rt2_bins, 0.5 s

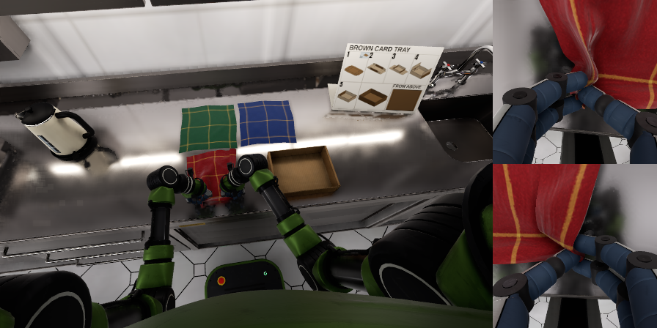R 426 -5 27, 1 2 -100, 11 -99 -2, 0, tips 0 -4 144, 12 7 145, -12 4 146. L 427 129 27, 1 -1 -100, 4 -100 1, 0, tips 0 11 143, 12 2 145, -12 1 144. Base. Camera 97 -9 873, 48 -7 -88, -15 -99 0

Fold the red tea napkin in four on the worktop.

0 117 128 126 126 130 128 255 128 128 128 128 128 128 128 128 128 117 128 127 130 129 128 255 128 128 128 128 128 128 128 128 128 128 128 128
